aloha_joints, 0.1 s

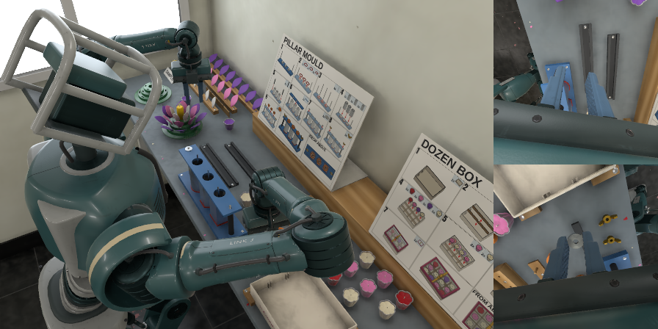R joints 111 33 -120 121 -83 66 3, 367 -115 101, 0 0 -100, -98 20 0, 20. L joints 112 75 -98 107 -81 102 -78, 400 386 232, 0 1 -100, 94 -34 0, 29. Torso joints 365. Base. Camera -9 -725 992, 35 66 -66, 88 -48 -1
[1.962, 1.316, -1.702, 1.866, -1.409, 1.779, -1.358, 0.26, 1.942, 0.579, -2.088, 2.103, -1.447, 1.157, 0.045, 0.19, 0.365, 0.000, 0.000, 0.000]

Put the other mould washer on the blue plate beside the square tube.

[1.960, 1.317, -1.704, 1.868, -1.411, 1.776, -1.357, 0.26, 2.046, 0.488, -1.997, 2.087, -1.284, 1.215, 0.380, 0.00, 0.366, 0.000, 0.000, 0.000]
